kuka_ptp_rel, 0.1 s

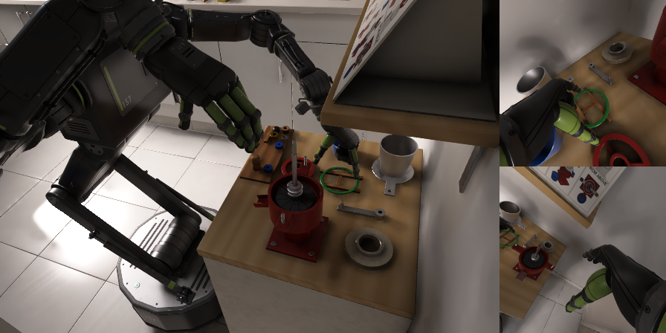R joints 116 54 -75 105 -95 97 -130, 467 -241 393, 0 0 -100, 100 0 0, 96, tips 15 -12 123, 21 106 124, 4 106 125, -13 107 122, -28 104 102. L joints 77 35 -92 82 66 -42 48, 594 94 41, -8 -26 -96, -97 22 2, 71, tips 16 12 123, 15 -106 123, 6 -43 74, -10 -40 66, -21 -39 59. Torso joints 341. Base. Camera 687 -588 686, -34 66 -68, 92 37 -10

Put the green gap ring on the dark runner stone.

L: PTP_REL {A1 -0.52, A2 -0.40, A3 0.60, A4 0.31, A5 -3.16, A6 -0.78, A7 5.22}
